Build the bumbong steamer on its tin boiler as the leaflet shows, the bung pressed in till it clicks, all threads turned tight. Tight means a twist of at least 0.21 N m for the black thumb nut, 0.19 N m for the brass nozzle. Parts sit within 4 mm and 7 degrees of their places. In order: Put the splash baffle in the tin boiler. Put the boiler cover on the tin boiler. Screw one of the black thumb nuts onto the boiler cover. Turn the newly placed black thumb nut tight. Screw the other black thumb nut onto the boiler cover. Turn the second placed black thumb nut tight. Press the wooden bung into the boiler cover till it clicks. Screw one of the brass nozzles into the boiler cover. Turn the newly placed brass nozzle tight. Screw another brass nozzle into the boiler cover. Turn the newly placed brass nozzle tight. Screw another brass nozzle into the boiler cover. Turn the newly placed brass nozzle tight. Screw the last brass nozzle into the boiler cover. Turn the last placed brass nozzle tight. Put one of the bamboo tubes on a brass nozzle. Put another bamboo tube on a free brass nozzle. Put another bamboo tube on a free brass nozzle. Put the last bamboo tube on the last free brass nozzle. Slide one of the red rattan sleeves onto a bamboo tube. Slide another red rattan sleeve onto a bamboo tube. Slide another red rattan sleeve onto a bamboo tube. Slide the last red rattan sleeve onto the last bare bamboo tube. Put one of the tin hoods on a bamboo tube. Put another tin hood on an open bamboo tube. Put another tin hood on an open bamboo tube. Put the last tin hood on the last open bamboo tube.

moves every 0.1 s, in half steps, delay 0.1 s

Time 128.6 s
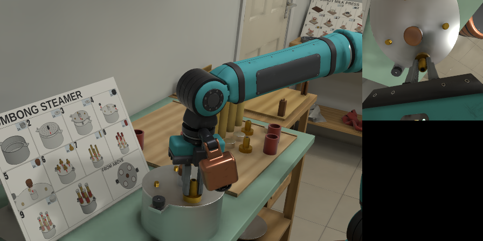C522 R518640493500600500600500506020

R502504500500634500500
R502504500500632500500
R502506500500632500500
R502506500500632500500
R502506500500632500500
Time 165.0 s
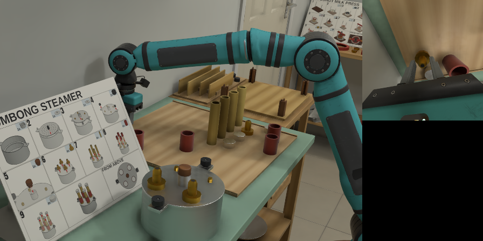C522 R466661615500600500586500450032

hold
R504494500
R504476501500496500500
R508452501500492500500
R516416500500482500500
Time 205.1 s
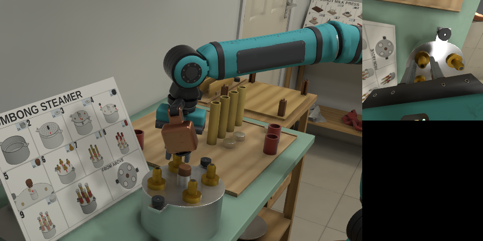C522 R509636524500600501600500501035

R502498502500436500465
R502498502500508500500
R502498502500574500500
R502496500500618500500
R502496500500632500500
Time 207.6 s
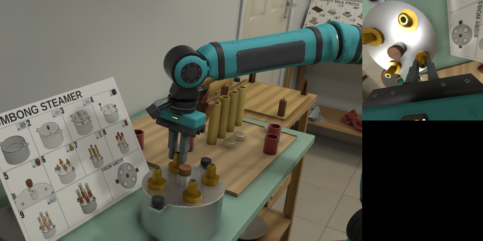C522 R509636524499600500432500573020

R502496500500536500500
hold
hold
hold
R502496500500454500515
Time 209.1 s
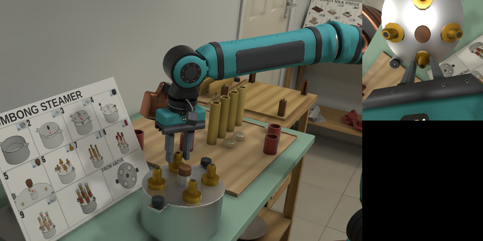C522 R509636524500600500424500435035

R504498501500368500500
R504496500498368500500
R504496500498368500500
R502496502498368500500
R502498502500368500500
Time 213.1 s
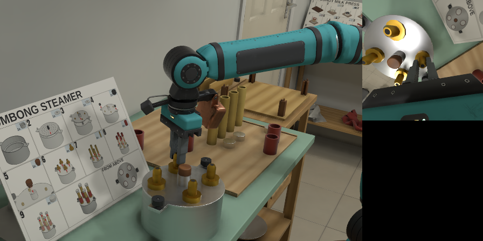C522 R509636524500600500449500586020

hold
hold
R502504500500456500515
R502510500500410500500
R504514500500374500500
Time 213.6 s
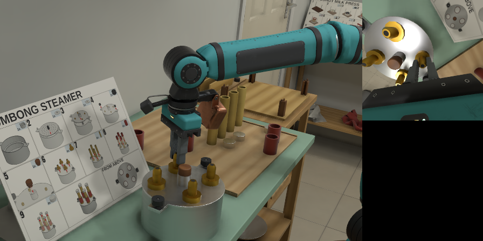C522 R509637524500600500440500580035

R504512501500368500500
R504506501500368500500
R502502502500370502500
R502498500500370502500
R502496500500370502500
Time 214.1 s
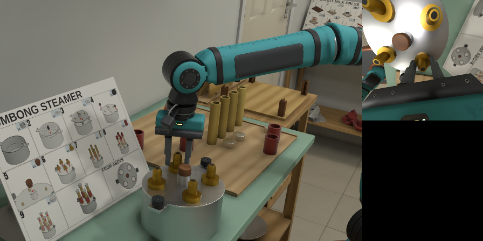C522 R509640524500600500400500492035

R502496500500368500500
R502498502500368500500
R504498501500368500500
R504496501498370500500
R504496500498370500500
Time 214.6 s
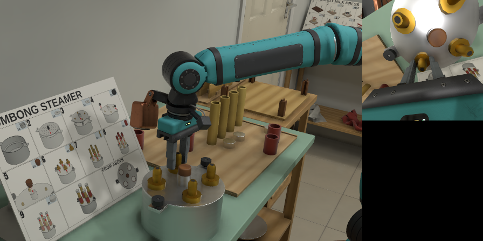C522 R509640524500600500455500411035

R502496502498370500500
R502498502500368500500
R502496502500368500500
R502496500500368500500
R502496500498370500500
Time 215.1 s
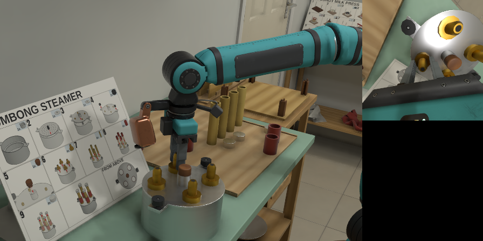C522 R509639524501600500551500414035

R502498502498370500500
R502498502500370500500
R502498502500368500500
R502496500500368500500
R502496500500368500500
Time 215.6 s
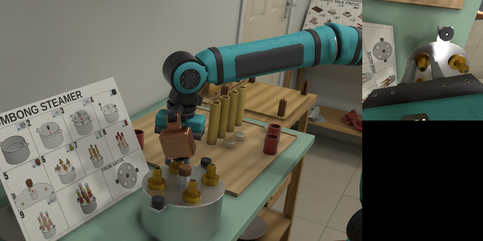C522 R509639524500600500600500498035

R502496500500372500500
R504498500500396500500
R502500502500432500465
R502500502500500500500
R502500502500566500500
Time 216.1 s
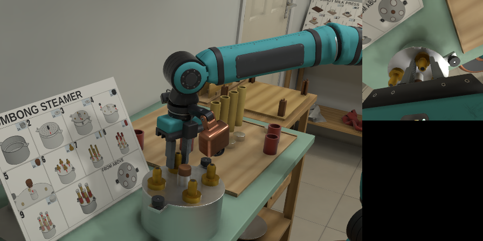C522 R509640524500600500572500570022

R502502500500614500500
R502502500500632500500
R502502500500634500500
R504504501500634500500
R504504501500632500500
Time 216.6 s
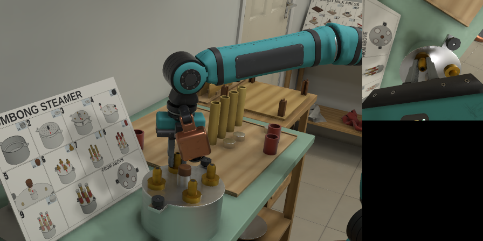C522 R509640524500600500600500492020

R504504501500634500500
R504506500500634500500
R504506500500634500500
R504506500500632500500
R504508500500632500500
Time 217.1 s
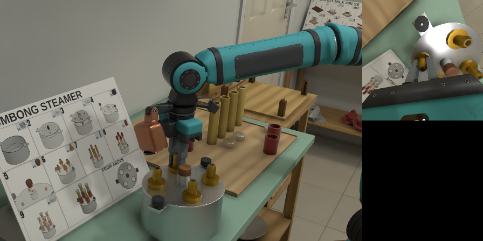C522 R509640524500600500545500411020

R504508500500634500500
R504508500500634500500
R504510500500634500500
R504510500500632500500
R504510500500634500500
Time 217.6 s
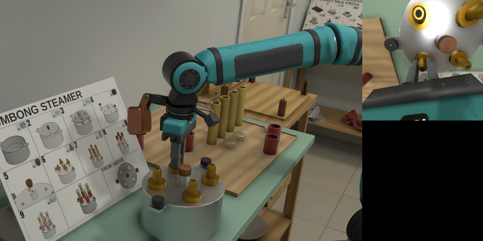C522 R509640524500600500448500415020

R504510500500634500500
R504510500500634500500
R504510500500632500500
R504510500500632500500
R502510500500632500500
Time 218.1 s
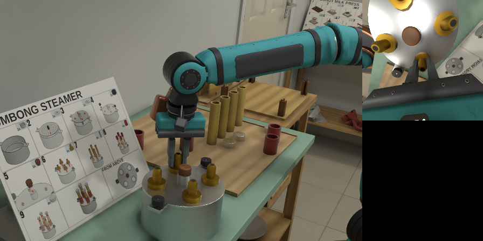C522 R509640524500600500400500499021

R502510500500614500500
R502510500500588500500
R502510500500552500500
R502510500500528500500
hold
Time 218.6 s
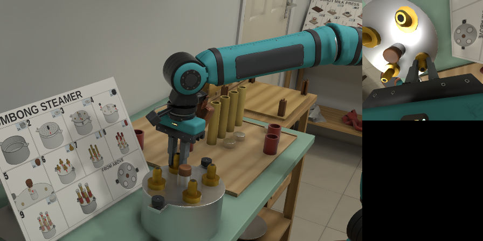C522 R509640524500600500422500562021

hold
hold
R502502500500502500515
R502492500
R502472500
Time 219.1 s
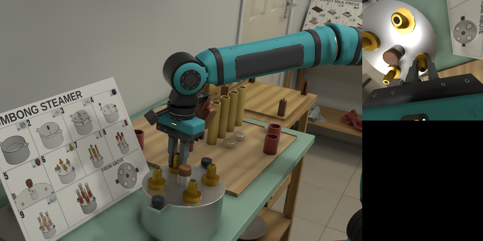C522 R509640524500600500424500565035

R502448502500500500511
R505432509
R509432521
R518442550
R529452585
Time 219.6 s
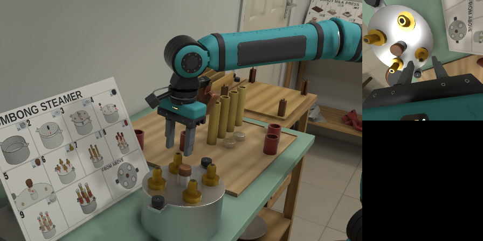C522 R510628527500600500423500564046

R539466620
R544476642
R547486651
R548488655
R550490657
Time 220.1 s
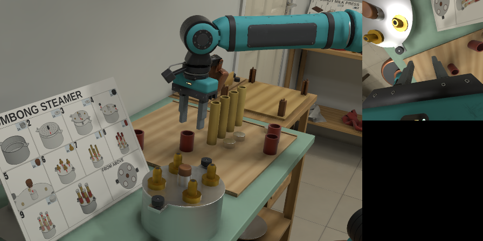C522 R519623557500600499424501564046

R550490657
R550488657
R550488655
R547490653
R547492649
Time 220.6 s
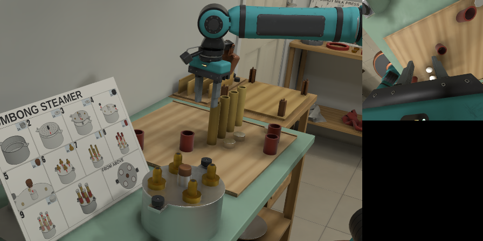C522 R529621590500600499423501564046

R543498638
R537504620
R528518593
R520530566
R513538537
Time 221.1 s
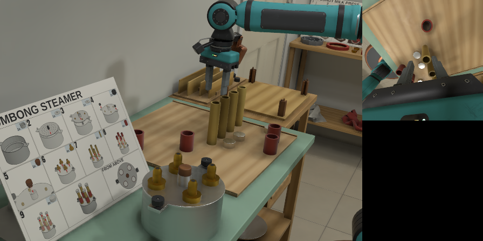C522 R537624615500600499424501564046

R506536517
R502524504
hold
hold
hold
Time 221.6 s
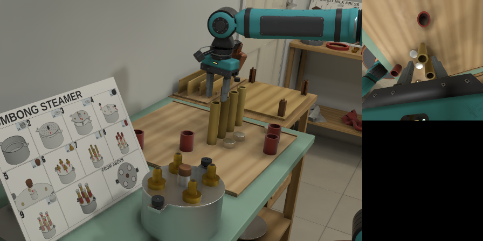C522 R538629617500600500424500565046

R502514500
R502532500
R502546500
R502546500
R502536500
R502522500
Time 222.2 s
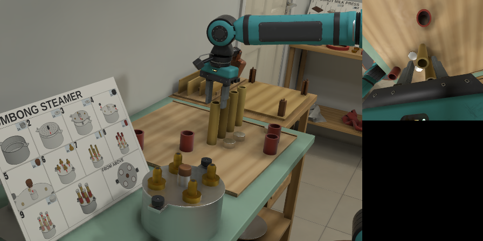C522 R538637617500600500424500564046

R502510500
R502504500500500502460
R502502500500500502460
R504500500500500502460
R502498500500500500490
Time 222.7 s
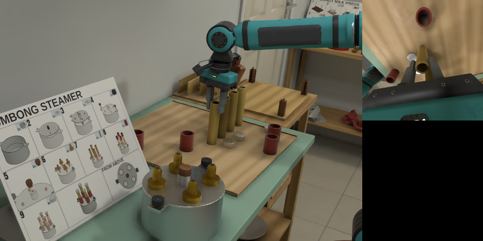C522 R538639617500600500424500564031

R502494500500500500490
R502474500500500500490
R502452498
R501432490
R499430478
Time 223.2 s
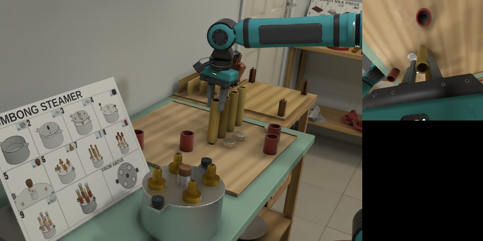C522 R538634617499600500424499565031

R493432444
R489438409
R482446373
R480454355
R479460347498498500500
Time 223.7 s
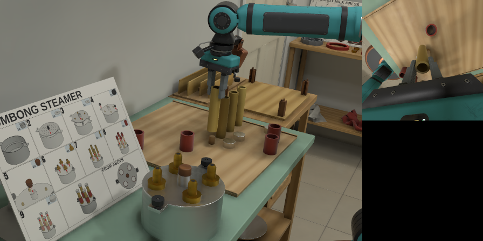C522 R535621600499600501424499565031

R479460345
R478460343498496500500
R478460343
R478462343
R478462343498498500500
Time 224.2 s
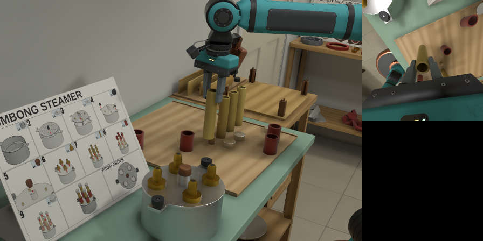C522 R529612566499600501423499563031

R478462343
R479460345496496500500
R477462346
R477462346
R479462345498498498500
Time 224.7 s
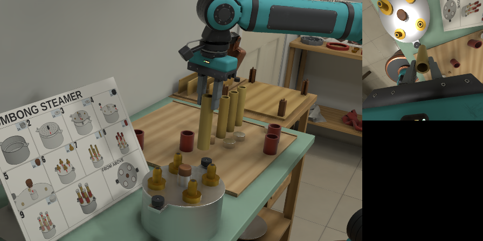C522 R524604532499600501421499562031

R479464349
R481468361
R483478377498498500500
R487494399
R490508421
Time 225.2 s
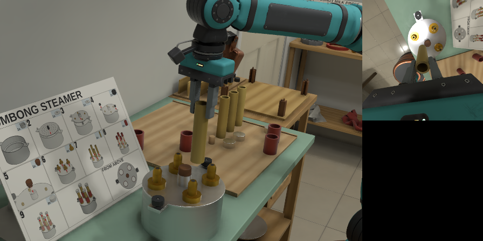C522 R519598501500600501421500561031

R494520450
R497526476
R503518494
R504508500
hold
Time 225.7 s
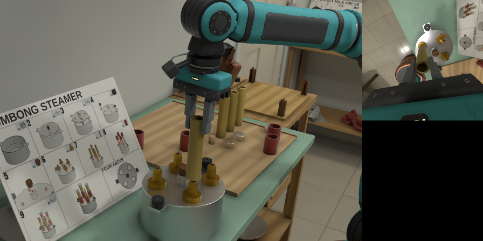C522 R517602492500600500421500561031

hold
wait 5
R504502501
R504510503
R504524503
R502532504
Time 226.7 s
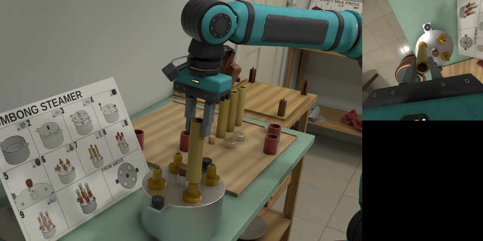C522 R518604493500600500421500561031

R502536502
R502532500
R504526500
R504518500
R504508501
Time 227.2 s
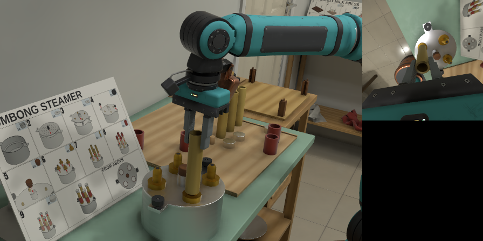C522 R518611493500600500421500561031

R502502502
hold
hold
R502500502502500500515
hold
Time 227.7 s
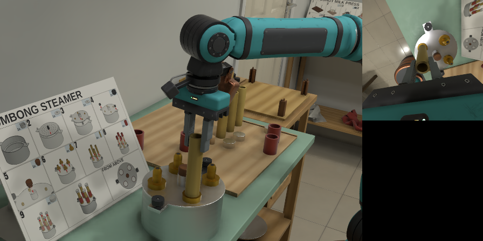C522 R518612493500600500421500561031

hold
R504498500
R504492500
R504474500
R502452502
